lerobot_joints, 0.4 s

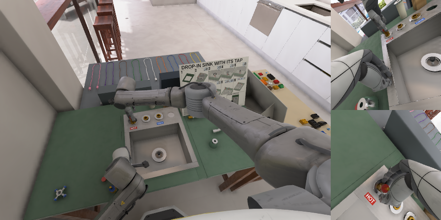R joints 66 10 -78 63 60 -69 54, 660 68 892, -41 -12 -90, 87 25 -43, 33, tips 15 26 134, 26 75 135, 7 76 136, -11 43 71. L joints -2 16 -52 121 -26 -90 63, 411 104 870, 0 0 -100, -98 -22 0, 5, tips 17 -40 134, 25 -61 135, 6 -62 135, -11 -43 72. Torso joints 865. Base. Head -12 50. Camera 129 -16 1560, 63 -13 -77, -21 -98 0
{"right_j1.pos": 66.5, "right_j2.pos": 10.5, "right_j3.pos": -78.4, "right_j4.pos": 63.4, "right_j5.pos": 59.6, "right_j6.pos": -68.7, "right_j7.pos": 53.6, "right_grip.pos": 32, "right_thumb_x.pos": 14.6, "right_thumb_y.pos": 26.0, "right_thumb_z.pos": 133.7, "right_index_x.pos": 26.0, "right_index_y.pos": 74.9, "right_index_z.pos": 135.0, "right_middle_x.pos": 6.8, "right_middle_y.pos": 75.8, "right_middle_z.pos": 135.9, "right_ring_x.pos": -11.0, "right_ring_y.pos": 43.5, "right_ring_z.pos": 70.8, "left_j1.pos": -2.5, "left_j2.pos": 16.3, "left_j3.pos": -52.4, "left_j4.pos": 120.7, "left_j5.pos": -25.6, "left_j6.pos": -90.1, "left_j7.pos": 63.0, "left_grip.pos": 5, "left_thumb_x.pos": 16.8, "left_thumb_y.pos": -39.7, "left_thumb_z.pos": 134.1, "left_index_x.pos": 25.5, "left_index_y.pos": -60.6, "left_index_z.pos": 135.2, "left_middle_x.pos": 6.4, "left_middle_y.pos": -61.7, "left_middle_z.pos": 135.4, "left_ring_x.pos": -10.6, "left_ring_y.pos": -43.4, "left_ring_z.pos": 71.6, "t1.pos": 865.5, "forward.pos": 0.0, "left.pos": 0.0, "turn_left.pos": 0.0, "pan.pos": -12.0, "tilt.pos": 50.0}

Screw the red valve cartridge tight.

{"right_j1.pos": 70.0, "right_j2.pos": 8.9, "right_j3.pos": -80.5, "right_j4.pos": 58.8, "right_j5.pos": 74.8, "right_j6.pos": -62.6, "right_j7.pos": -3.9, "right_grip.pos": 32, "right_thumb_x.pos": 14.6, "right_thumb_y.pos": 25.8, "right_thumb_z.pos": 133.7, "right_index_x.pos": 26.0, "right_index_y.pos": 75.0, "right_index_z.pos": 135.0, "right_middle_x.pos": 6.8, "right_middle_y.pos": 75.6, "right_middle_z.pos": 135.8, "right_ring_x.pos": -11.0, "right_ring_y.pos": 43.5, "right_ring_z.pos": 70.8, "left_j1.pos": -2.6, "left_j2.pos": 16.4, "left_j3.pos": -52.5, "left_j4.pos": 120.2, "left_j5.pos": -25.9, "left_j6.pos": -89.6, "left_j7.pos": 63.2, "left_grip.pos": 7, "left_thumb_x.pos": 16.8, "left_thumb_y.pos": -38.6, "left_thumb_z.pos": 135.0, "left_index_x.pos": 25.5, "left_index_y.pos": -61.5, "left_index_z.pos": 135.2, "left_middle_x.pos": 6.4, "left_middle_y.pos": -61.6, "left_middle_z.pos": 135.3, "left_ring_x.pos": -10.6, "left_ring_y.pos": -43.4, "left_ring_z.pos": 71.8, "t1.pos": 864.7, "forward.pos": 0.0, "left.pos": 0.0, "turn_left.pos": 0.0, "pan.pos": -12.2, "tilt.pos": 49.8}
